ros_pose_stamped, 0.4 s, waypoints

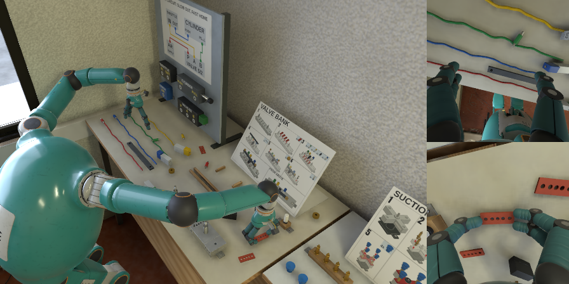R 401 -652 9, 0 -1 -100, -93 38 0, 48, tips 0 -34 131, 12 31 131, -12 31 131. L 501 123 125, -1 1 -100, 0 -100 -1, 126, tips 0 75 145, 12 -74 147, -12 -74 147. Base. Camera -320 -1019 1048, 61 50 -61, 64 -77 1
right_pose: {position: {x: 0.4006, y: -0.6521, z: 0.0094}, orientation: {x: 0.557, y: -0.830, z: 0.003, w: 0.002}}
right_gripper: {position: 0.0478}
right_thumb: {thumb_x: 0.0000, thumb_y: -0.0337, thumb_z: 0.1310}
right_index: {index_x: 0.0115, index_y: 0.0313, index_z: 0.1312}
right_middle: {middle_x: -0.0115, middle_y: 0.0312, middle_z: 0.1310}
left_pose: {position: {x: 0.5005, y: 0.1229, z: 0.1251}, orientation: {x: -1.000, y: 0.000, z: 0.004, w: 0.004}}
left_gripper: {position: 0.1261}
left_thumb: {thumb_x: 0.0000, thumb_y: 0.0751, thumb_z: 0.1454}
left_index: {index_x: 0.0115, index_y: -0.0740, index_z: 0.1466}
left_middle: {middle_x: -0.0115, middle_y: -0.0740, middle_z: 0.1466}
base: {forward: 0.0000, left: 0.0000, turn_left: 0.000}

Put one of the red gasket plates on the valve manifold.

right_pose: {position: {x: 0.3839, y: -0.6210, z: 0.0792}, orientation: {x: 0.561, y: -0.828, z: 0.003, w: 0.002}}
right_gripper: {position: 0.0327}
right_thumb: {thumb_x: 0.0000, thumb_y: -0.0295, thumb_z: 0.1294}
right_index: {index_x: 0.0115, index_y: 0.0284, index_z: 0.1301}
right_middle: {middle_x: -0.0115, middle_y: 0.0284, middle_z: 0.1300}
left_pose: {position: {x: 0.5004, y: 0.1230, z: 0.1253}, orientation: {x: -1.000, y: 0.000, z: 0.004, w: 0.004}}
